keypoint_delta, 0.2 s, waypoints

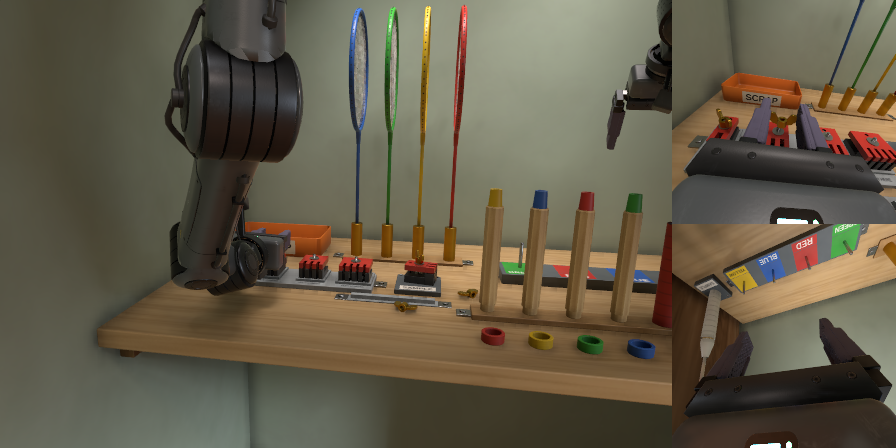R 499 50 832, 18 82 55, -94 -2 34, 94. L -113 237 918, 19 3 98, 98 4 -19, 37. Base. Camera 318, 0 22 97, 100 -1 0

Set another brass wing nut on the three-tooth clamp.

R500501499500498502500499501 L500507504460492507532496493 B500500500
